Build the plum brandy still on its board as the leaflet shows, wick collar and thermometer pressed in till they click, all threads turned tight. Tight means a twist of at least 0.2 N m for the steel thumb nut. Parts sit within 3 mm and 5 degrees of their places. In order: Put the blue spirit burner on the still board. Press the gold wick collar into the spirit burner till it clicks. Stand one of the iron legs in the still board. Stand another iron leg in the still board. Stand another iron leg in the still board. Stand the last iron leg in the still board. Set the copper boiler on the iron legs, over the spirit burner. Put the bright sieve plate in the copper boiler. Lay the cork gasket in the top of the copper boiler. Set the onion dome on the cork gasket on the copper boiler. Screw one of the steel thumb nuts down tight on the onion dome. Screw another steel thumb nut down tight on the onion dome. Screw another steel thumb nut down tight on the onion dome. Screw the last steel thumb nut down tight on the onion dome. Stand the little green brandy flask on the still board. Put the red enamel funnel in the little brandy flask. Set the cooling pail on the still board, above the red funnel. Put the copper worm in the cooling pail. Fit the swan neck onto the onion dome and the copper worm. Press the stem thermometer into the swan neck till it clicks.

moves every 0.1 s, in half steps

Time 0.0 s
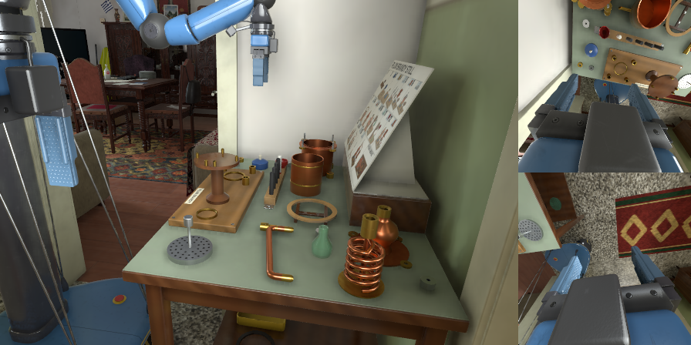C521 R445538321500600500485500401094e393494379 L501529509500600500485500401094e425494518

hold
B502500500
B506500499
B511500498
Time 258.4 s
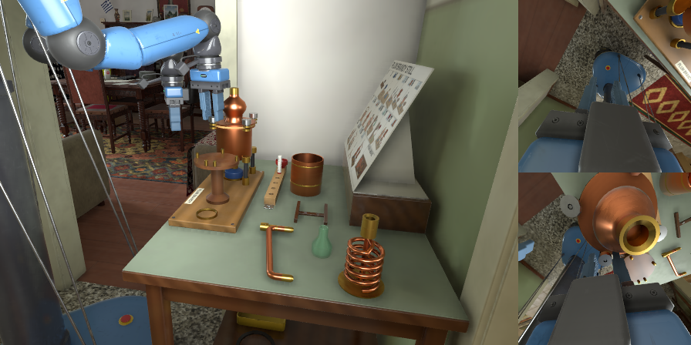C521 R469551480505600503592497460029e415503418 L435566514500600500531500405029e358505489

R500500500494392497500
R500500500495392495500
R500498500495392495500
R500498500494392497500
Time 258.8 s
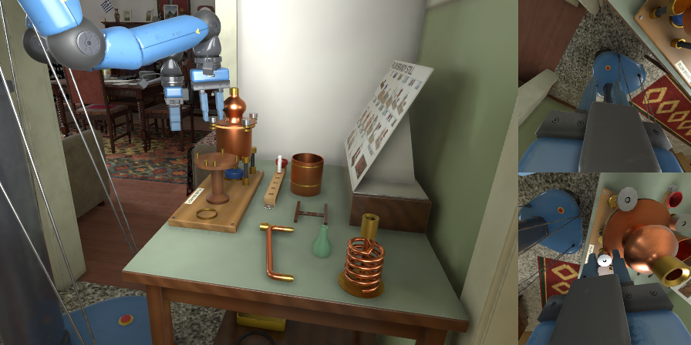C521 R469551480505600503591494540029e415503418 L435566514500600500531500405029e358505489

R500500500494392497500
R500500500494392497500
R500500500495392495500
R500500500496392497500
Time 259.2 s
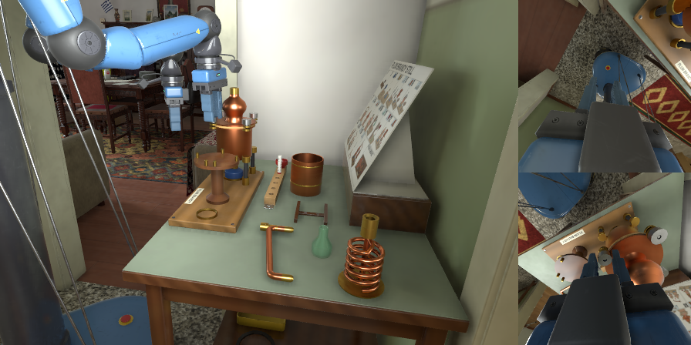C521 R469551480505600503533495594029e415503418 L435566514500600500531500405029e358505489

R498500500494390499500
R500498500494392501500
R500498500493392505500
R500500500493408505500
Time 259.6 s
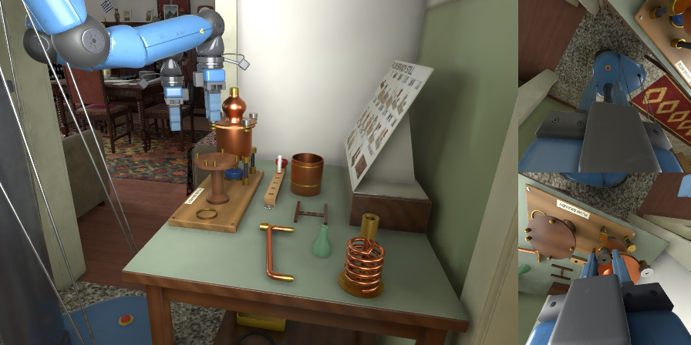C521 R469551480501600501455500589029e417502419 L435566514500600500531500405029e358505489

R498500500497450504500
hold
hold
R500500500500500500471
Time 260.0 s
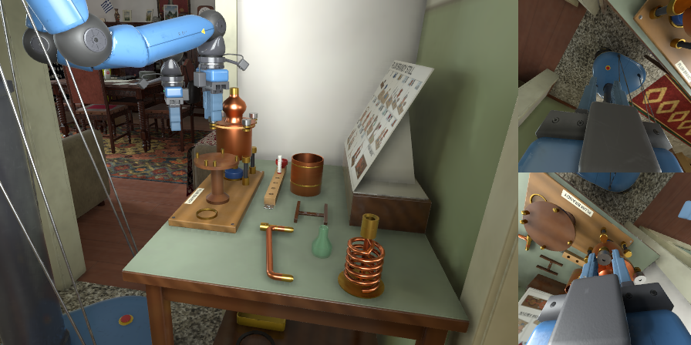C521 R469551480499600500443499582029e417501420 L435566514500600500531500405029e358505489

hold
R500500500
hold
hold
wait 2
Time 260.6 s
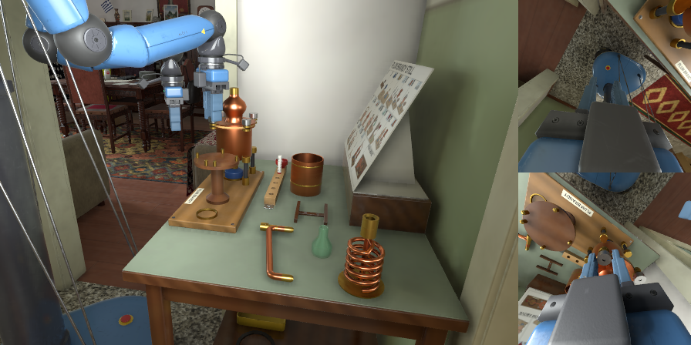C521 R469551480499600500443500582025e418501420 L435566514500600500531500405029e358505489

hold
hold
hold
R500500500500518500500
R500500500500560500500
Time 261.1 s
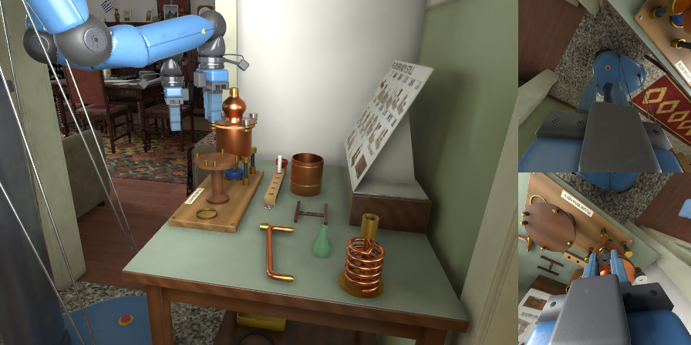C521 R469551480499600500447500585024e417501420 L435566514500600500531500405029e358505489

R500502500500594500500
R500502500500606500500
R500502500498608500500
R500502500498608500500
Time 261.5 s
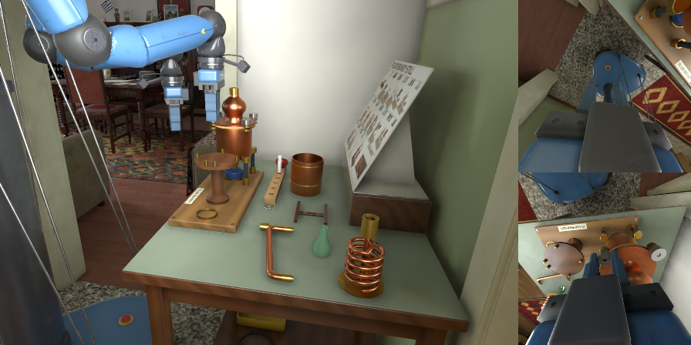C521 R469551480500600500520500598024e417501420 L434566513500600500531500405029e358505489

R500502502500608500500
R500502502500610500500
R500502500500610500500
R500502500500608500500
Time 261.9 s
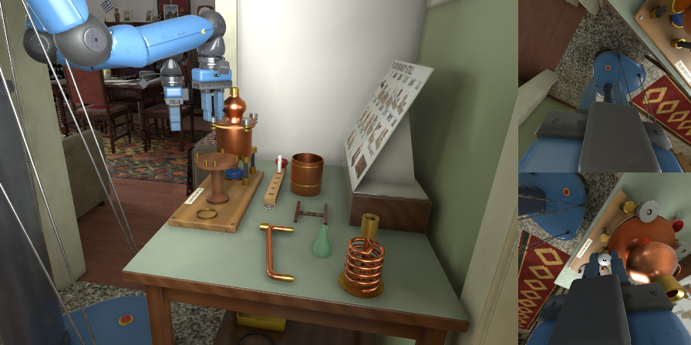C521 R469551480500600500586500552024e417501420 L435566514500600500531500405029e358505489

R500502500500608500500
R500502502500608500500
R500502502500608500500
R500502500500608500500
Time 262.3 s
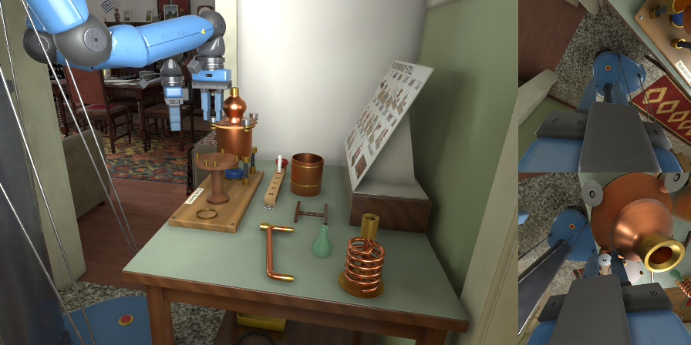C521 R469551480500600500596500473024e417501420 L434566513500600500531500405029e358505489

R500502500500608500500
R500500500500610500500
R500500500500610500500
R502500500500608500500
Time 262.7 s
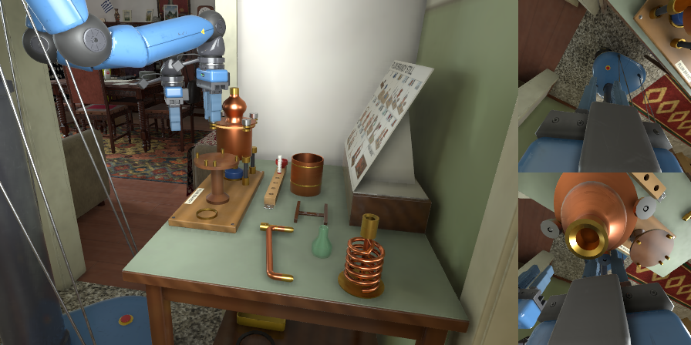C521 R468551480500600500545500411024e417501420 L435566514500600500531500405029e358505489

R502500500500608500500
R500500500500608500500
R500500500500608500500
R500500500500608500500
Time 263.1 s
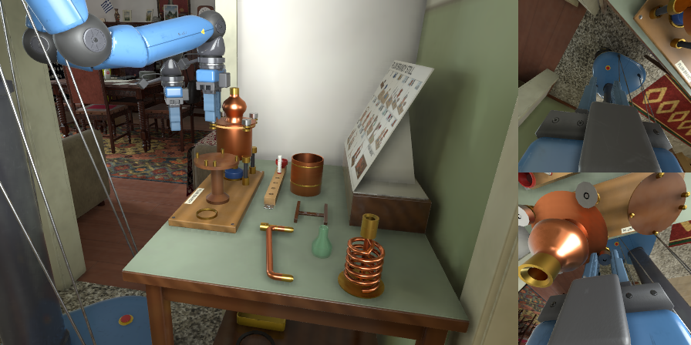C521 R469551480500600500466500406024e417501420 L435566514500600500531500405029e358505489

R500500500500610500500
R500500500500610500500
R500500500500608500500
R500500500500608500500
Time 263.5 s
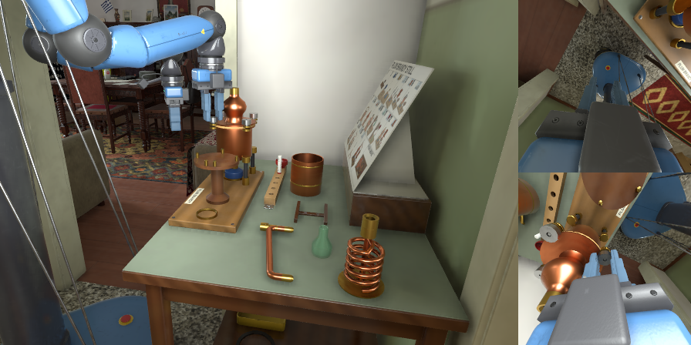C521 R469551480500600500408500461024e417501420 L435566514500600500531500405029e358505489

R500500500500608500500
R500500500500608500500
R500500500500592500500
R500500500500550500500
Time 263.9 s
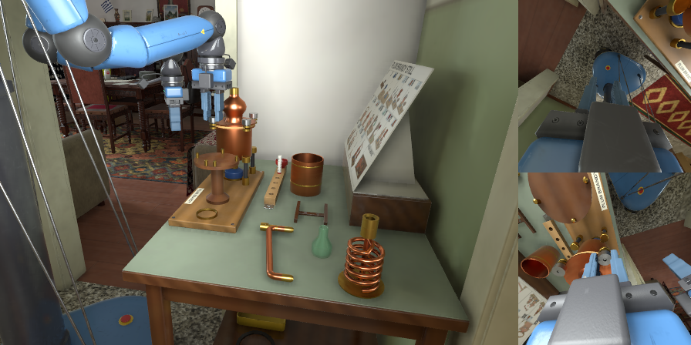C521 R469551480500600500407500537024e417501420 L435566514500600500531500405029e358505489

hold
R500500500500502500500
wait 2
R500500502500500500510
R500500502500500500505
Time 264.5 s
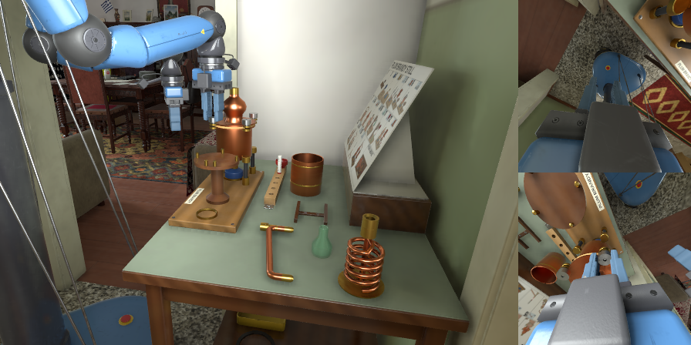C521 R469551480500600500410500543024e417501420 L435566514500600500531500405029e358505489

hold
hold
R500500500500482500500
R500498498503440496500
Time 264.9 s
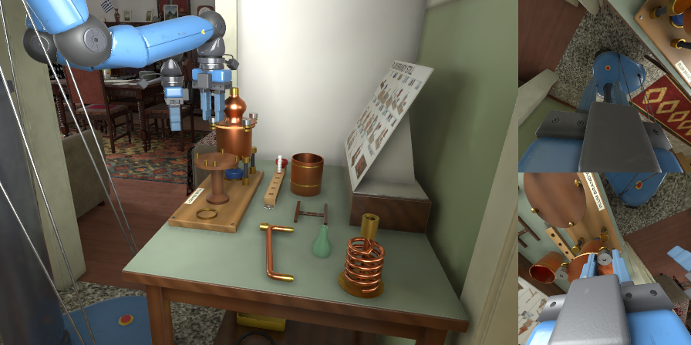C521 R469551481500600500408500538029e417501420 L435566514500600500531500405029e358505489

R500498498503406492500
R500500500501394490500
R498500500499392492500
R500498500497392495500
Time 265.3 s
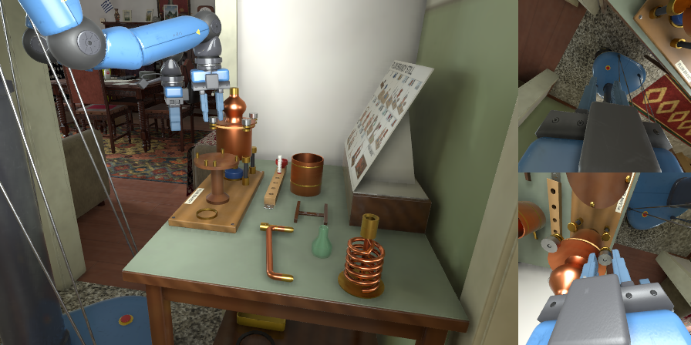C521 R469551480505600503407506464029e415503418 L435566513500600500531500405029e358505489

R500500500495392495500
R500500500495392495500
R500500500494392497500
R500500500494392497500
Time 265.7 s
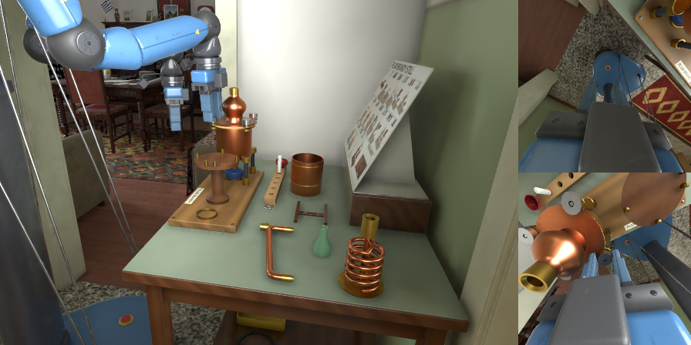C521 R469551480505600503463505407029e415503418 L435566514500600500531500405029e358505489

R500500500494392497500
R500500500494392497500
R500498500495392495500
R500498500495392495500
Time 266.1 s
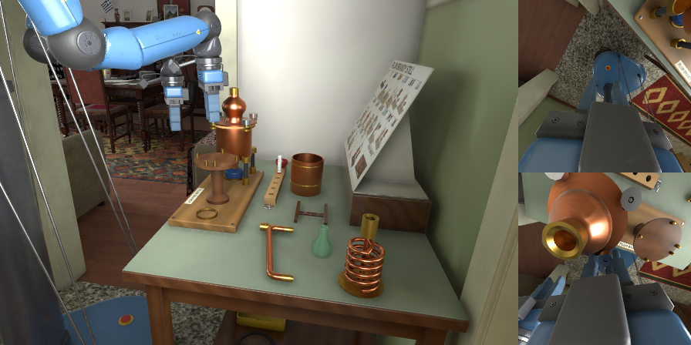C521 R469551480505600503543501410029e415503418 L435566514500600500531500405029e358505489

R500500500494392497500
R500500500494392497500
R500500500494392497500
R500500500495390495500
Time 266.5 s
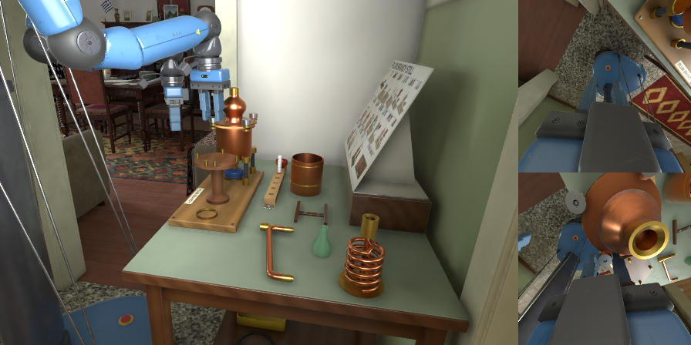C521 R469551480505600503595497470029e415503418 L435566514500600500531500405029e358505489

R500498500497392495500
R500498500494392497500
R500500500494392497500
R500500500495392495500
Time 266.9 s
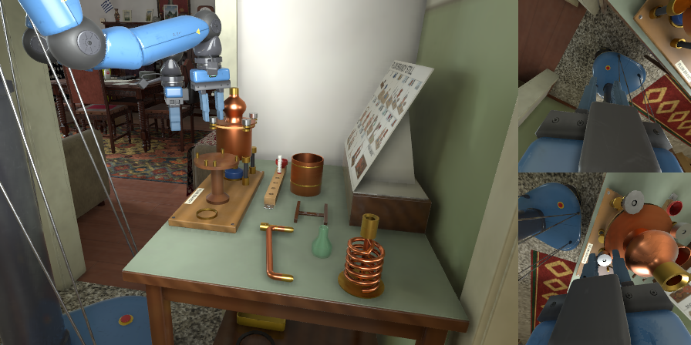C521 R469551480504600503587495549029e415503418 L435566514500600500531500405029e358505489

R500500500495392495500
R500500500494390497500
R500500500494390497500
R500498500494392499500
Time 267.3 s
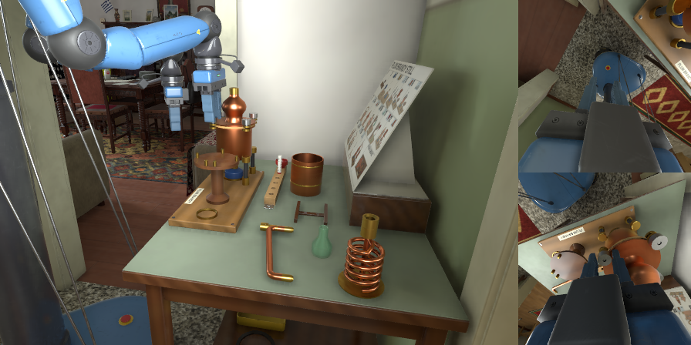C521 R469551480504600503523496597029e415503418 L435566514500600500531500405029e358505489

R500498500494392501500
R500500500493392505500
R498500500495408505500
R498500500497450504500
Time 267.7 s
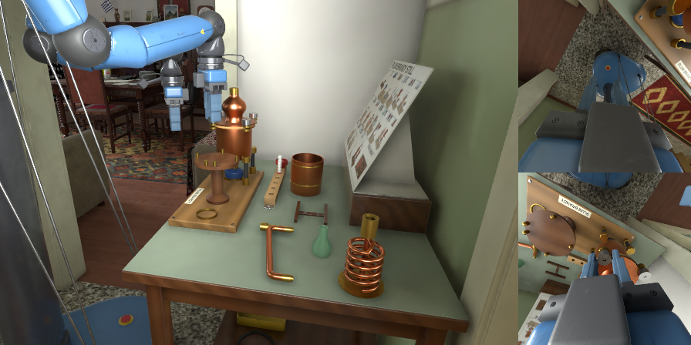C521 R469551480500600501448500586029e417501420 L435566514500600500531500405029e358505489

hold
hold
R500500500500500500471
hold
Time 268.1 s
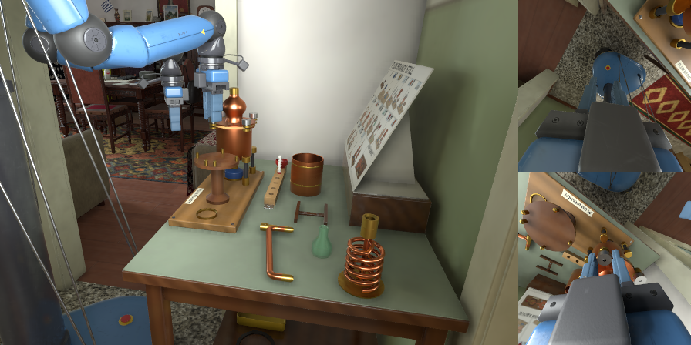C521 R469551480500600500443500582029e417501420 L435566514500600500531500405029e358505489

hold
hold
hold
hold
R498500500500518500500
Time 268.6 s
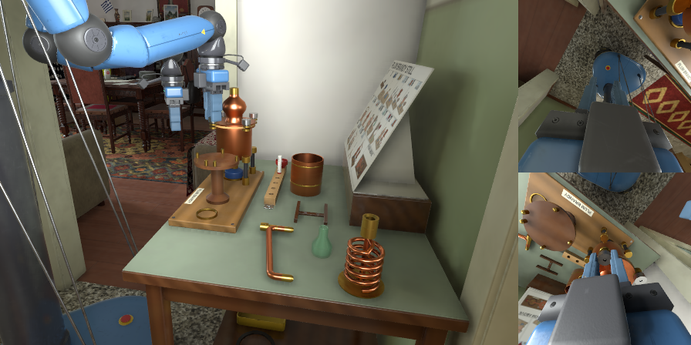C521 R469551480500600500443500582024e418501420 L435566514500600500531500405029e358505489

R500500500500558500500
R500500500500590500500
R500500500500602500500
R500500500500604500500
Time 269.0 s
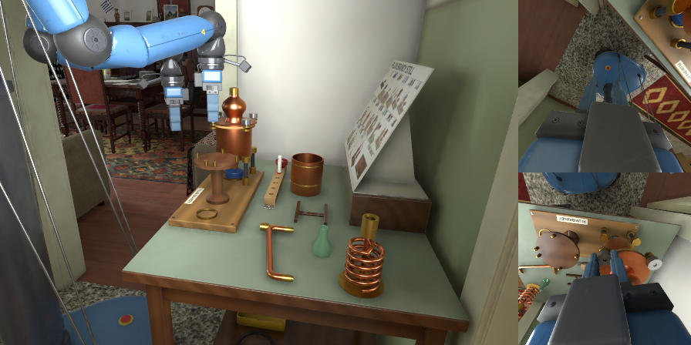C521 R469551480500600500497500600024e417501420 L435566514500600500531500405029e358505489

R500500500500604500500
R500500500500604500500
R500500502500604500500
R500500502500604500500
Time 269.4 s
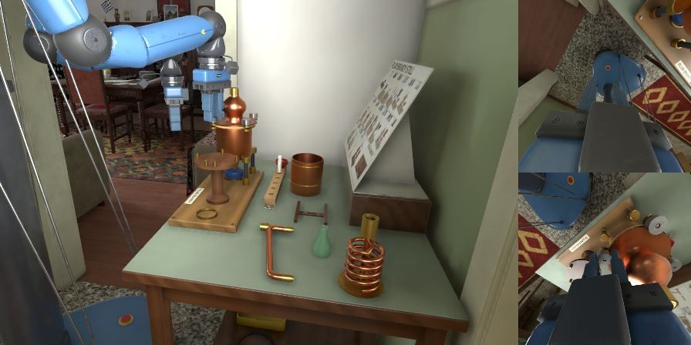C521 R469551480500600500569500572024e417501420 L435566514500600500531500405029e358505489

R500500500500604500500
R500500500500604500500
R500500500500604500500
R500500500500604500500
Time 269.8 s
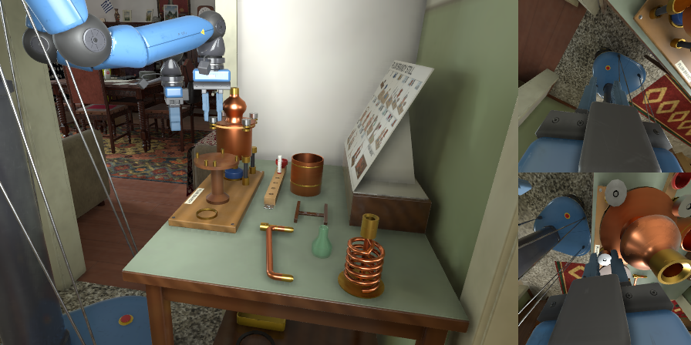C521 R469551480500600500600500502024e417501420 L435566514500600500531500405029e358505489

R500500500500604500500
R500500500500604502500
R500500502500604502500
R500500502500604500500
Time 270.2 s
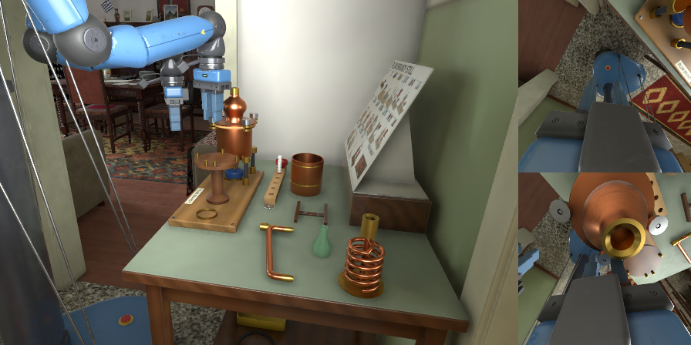C521 R469551480500600500572500431024e417501420 L435566514500600500531500405029e358505489

R500500500500604500500
R502500500500604500500
R500500500500604500500
R500500500500604500500
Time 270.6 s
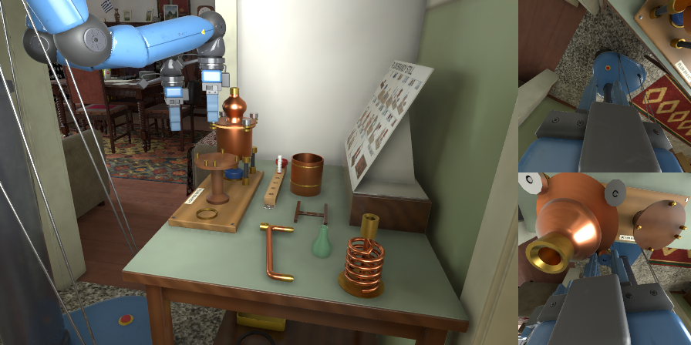C521 R469551480500600500502500400024e417501420 L435566514500600500531500405029e358505489

R500500500500604500500
R502500500500590500500
R502500498500550500500
R502500500500516500500
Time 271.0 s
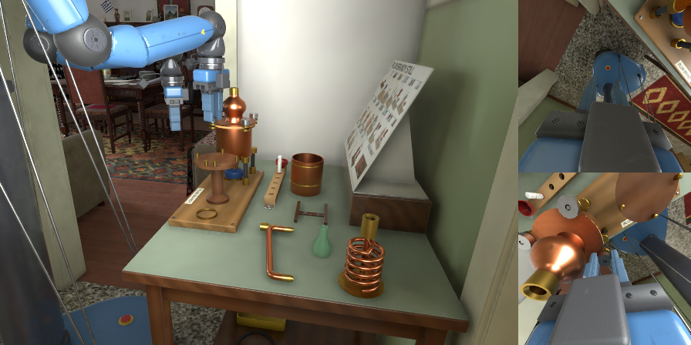C521 R469551480500600500446500416024e417501420 L434566514500600500531500405029e358505489

R500500500
hold
R500500500500518500500
R500500500500558500500
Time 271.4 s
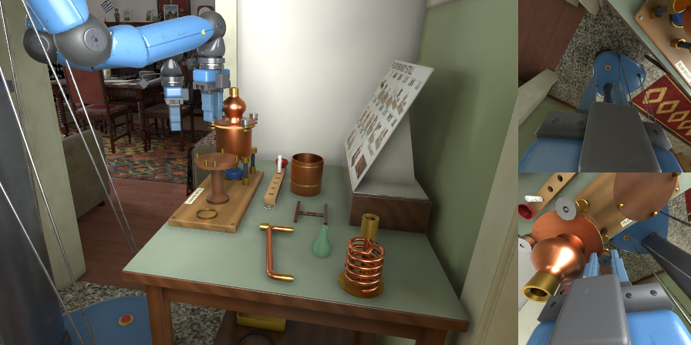C521 R469551480499600500441500419024e417501420 L435566514500600500531500405029e358505489

R500500500500574500500
R502500500500546500500
hold
hold
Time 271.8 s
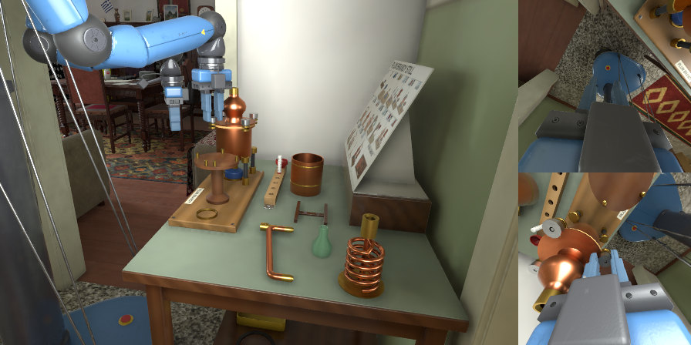C521 R469551480499600500417499444024e418501420 L434566513500600500531500405029e358505489

R502500502500500500510
R500500502500500500506
hold
hold
hold
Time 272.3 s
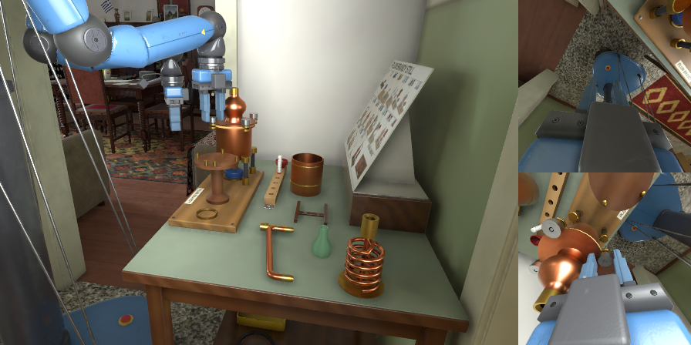C521 R469551480499600500417499444031e418501420 L435566514500600500531500405029e358505489

hold
R500498500
R501484494500498500500
R504464486500496498504
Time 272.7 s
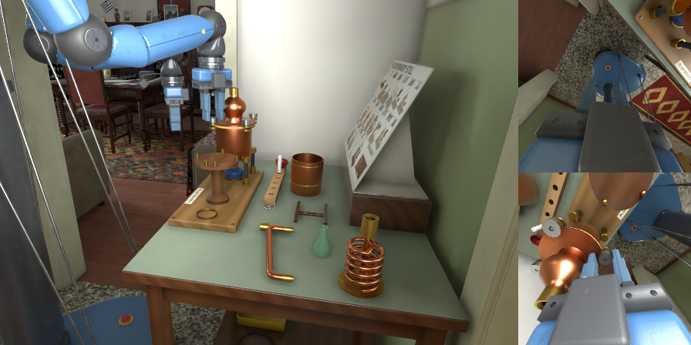C521 R469550480499600500418499443030e418501420 L435566514500600500531500405029e358505489

R513464455498488498500
R522476420496480497500
R525488401494476497500
R527494397494474497500
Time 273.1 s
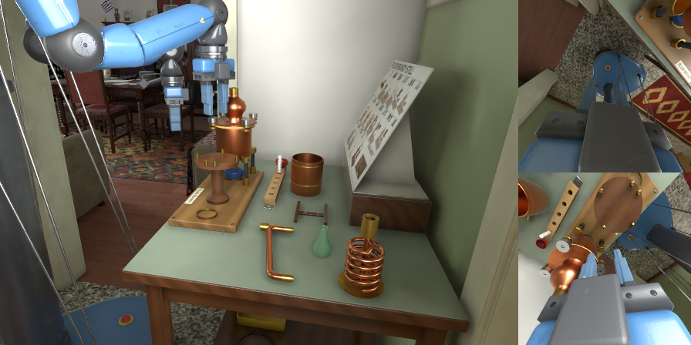C521 R473544465502600498426500433034e416504413 L435566514500600500531500405029e358505489

R530498395496472497500
R531500397497472495500
R537500400495474495500
R543500403495474495500
